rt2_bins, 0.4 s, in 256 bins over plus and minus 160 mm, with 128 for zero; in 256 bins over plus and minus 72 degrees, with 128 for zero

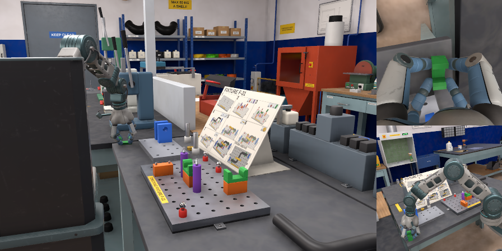R 646 -224 25, 20 -10 -98, 63 -75 21, 40, tips 0 -30 156, 29 0 156, 0 29 156, -30 0 156. Base. Camera -790 -143 401, 94 -25 -22, -26 -96 -1

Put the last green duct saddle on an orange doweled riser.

0 88 121 147 128 127 129 215 128 128 128 128 128 128 128 128 128 128 128 128 128 128 128
